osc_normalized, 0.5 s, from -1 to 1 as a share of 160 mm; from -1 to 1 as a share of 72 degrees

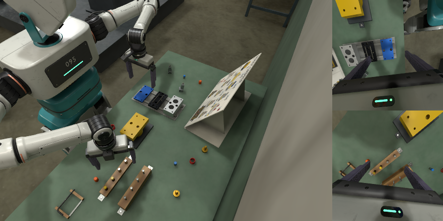R 447 -167 103, 0 0 -100, 74 67 0, 128. L 280 250 120, 0 0 -100, -100 -1 0, 128. Base. Camera 781 -351 882, -31 52 -80, 86 52 1

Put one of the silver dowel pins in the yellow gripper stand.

[0.000, 0.000, -0.206, 0.000, 0.000, -0.145, 0.25, 0.000, 0.000, 0.000, 0.000, 0.000, 0.000, -1.00, 0.000, 0.000, 0.000]
